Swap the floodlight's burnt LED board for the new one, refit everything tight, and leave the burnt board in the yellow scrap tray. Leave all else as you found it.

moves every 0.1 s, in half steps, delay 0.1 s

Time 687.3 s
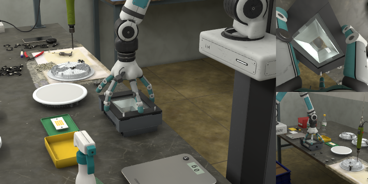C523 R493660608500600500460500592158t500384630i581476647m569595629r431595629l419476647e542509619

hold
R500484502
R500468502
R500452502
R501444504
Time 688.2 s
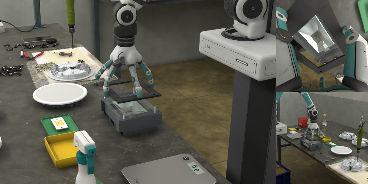C523 R492648611500600500460500592158t500383630i581477647m569595629r431595629l418477647e551503622

R482492580
R479496593
R476498598
R475496599
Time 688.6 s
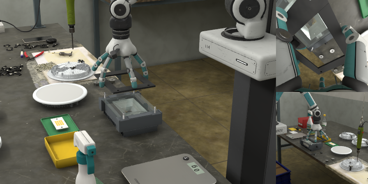C523 R487646630500600499460501592158t500384630i581477647m569595629r431595629l418477647e550503629

R475496599
R477498600
R477498600
R476500596
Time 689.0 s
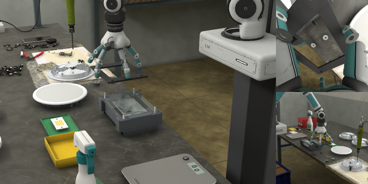C523 R481646652500600499460501592158t500384630i581477647m569595629r431595629l418477647e546506638

R478512588
R481528577
R487550557
R492566537
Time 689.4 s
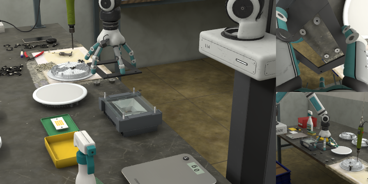C523 R476651670500600499460501592158t500384630i581477647m569595629r431595629l418477647e540511647

R496570519
R500564508
R502554501
R502542500
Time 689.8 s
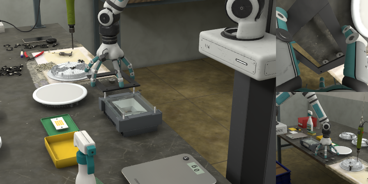C523 R475667674501600500460501592158t500384630i581477647m569595629r431595629l418477647e531520653

R502528500
R502518500
R504506499
R504500499
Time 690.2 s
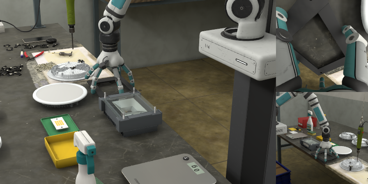C523 R475673674500600500460500592158t500384630i581477647m569595629r431595629l418477647e528525654

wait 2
Ri507498499l491497498
Ri509497498l489496497
Ri510497497l488496495
R501500498i510496496l492497497
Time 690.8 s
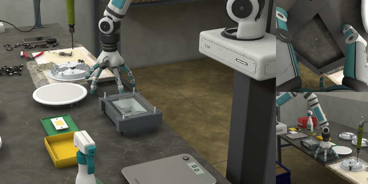C523 R475673674500600500460500592158t500384630i585475647m569595629r431595629l412475646e527525654

Ri504497498l499498499
R502498500i500498500l503498501
Ri498499501
Rl502499501
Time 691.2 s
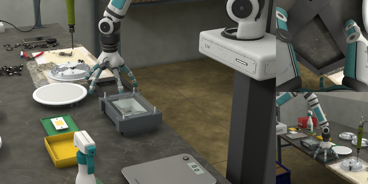C523 R475673674500600500460500592158t500384630i592472644m569595629r431595629l408471644e527525654

Ri499499500
hold
Rl501500500
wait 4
R503498497
hold
hold
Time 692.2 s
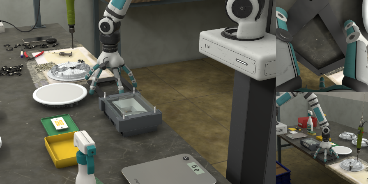C523 R475673674500600500460500592158t500384630i591471644m569595629r431595629l410471644e527525654

hold
R502476500
R502452500500496500500
R505428495500478500500
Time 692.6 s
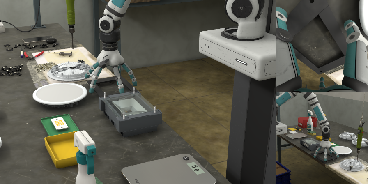C523 R475670674500600500460500592158t500384630i591471644m569595629r431595629l410471644e528524654

R506416484500460500500
R508418467500454500500
R514434447500454500500
R521460425500450500500
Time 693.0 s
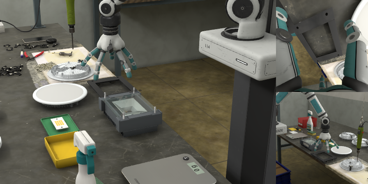C523 R476653669500600500435500576158t500384630i591471644m569595629r431595629l410471644e537514648

R525480408500448500500
R525492399500446498500
R526498397500444498500
R526500397498444500500
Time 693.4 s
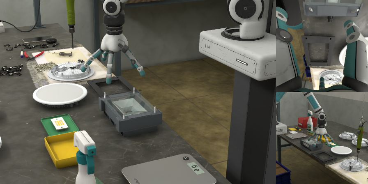C523 R482649648500600501410500544158t500384630i591471644m569595629r431595629l410471644e544507639

R526498397498444500500
R526498397498444500500
R527498399498446500500
R525500408500450498500
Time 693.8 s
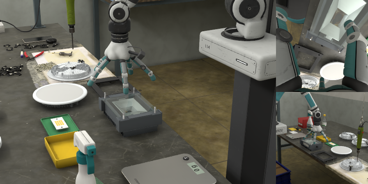C523 R487649625500600500400500502158t500384630i591471644m569595629r431595629l410471644e547505629

R521500419500456498500
R518500432498462500500
R515500443498468500500
R512502458498476500500
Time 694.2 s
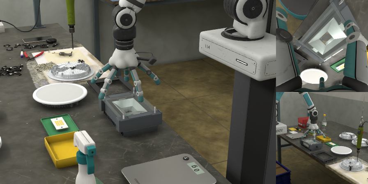C523 R491650608500600501405500470158t500384630i591471644m569595629r431595629l410471644e549504621

R507504471498484500500
R505502486498492500500
hold
hold
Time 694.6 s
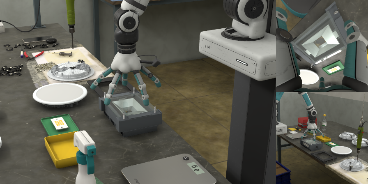C523 R493651602500600500408500460158t500384630i591471644m569595629r431595629l410471644e549504618

R500498502
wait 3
R501498504
hold
hold
